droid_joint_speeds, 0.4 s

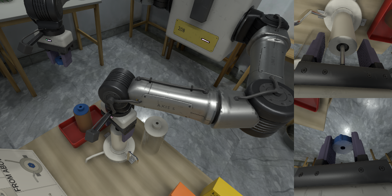R joints 91 42 -87 92 91 -94 -161, 573 -236 223, 0 0 -100, 50 -87 0, 35. L joints 85 21 -92 83 86 -86 63, 576 64 135, 0 0 -100, 0 -100 0, 68. Torso joints 307. Camera 761 279 581, -57 -39 -72, -66 74 12

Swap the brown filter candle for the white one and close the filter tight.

[-0.01, 0.00, 0.00, 0.00, 0.00, 0.01, 0.00, 1.00, 0.05, 0.01, 0.02, 0.01, 0.04, -0.04, 0.00, 0.25, 0.004]
